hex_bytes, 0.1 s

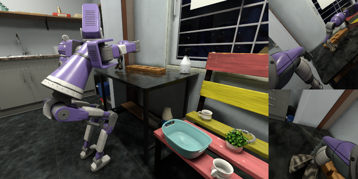R -174 194 1422, 0 100 0, 16 0 99, 0, tips 15 38 125, 22 51 126, 4 50 125, -12 47 122. L -560 48 1429, 31 94 14, -85 35 -40, 88, tips 15 5 125, 21 -98 126, 4 -98 125, -12 -99 122. Base. Camera 551, -1 33 94, 100 3 0

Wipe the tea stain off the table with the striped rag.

794789874800800800FF380080080080080080080080080080080080080080080080080080012D800800800800800800800800800800800800800800800
